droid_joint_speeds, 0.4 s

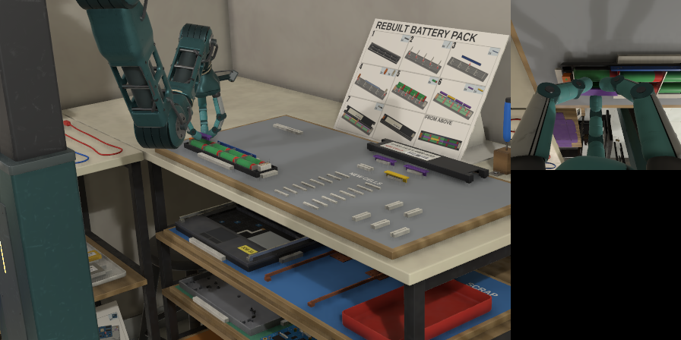R joints -38 21 106 13 -89 163, 421 295 58, 0 0 -100, -52 -86 0, 15, tips 0 -15 152, 13 7 151, -16 9 152. Torso joints 671. Base. Camera -549 -1343 594, 53 79 -32, 81 -58 -6

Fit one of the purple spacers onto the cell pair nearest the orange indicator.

[0.02, 0.01, -0.03, 0.04, 0.00, -0.01, 1.00, 0.000, 0.000, 0.000, 0.000, 0.000, 0.000, 0.000, 0.000, 0.000, 0.000, 0.000, 0.000, 0.000]
